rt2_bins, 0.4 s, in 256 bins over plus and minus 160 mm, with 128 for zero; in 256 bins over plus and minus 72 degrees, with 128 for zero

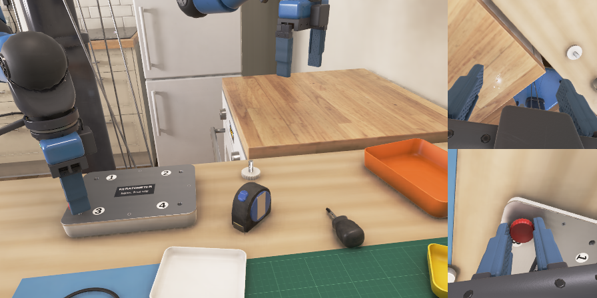R 495 -209 60, 0 0 -100, -99 16 0, 29. L 589 246 205, 0 0 -100, 0 -100 0, 94. Base. Camera 983 -314 371, -67 58 -47, 67 74 -4

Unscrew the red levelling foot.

0 128 127 128 128 128 213 192 128 128 128 128 128 128 0 128 128 128
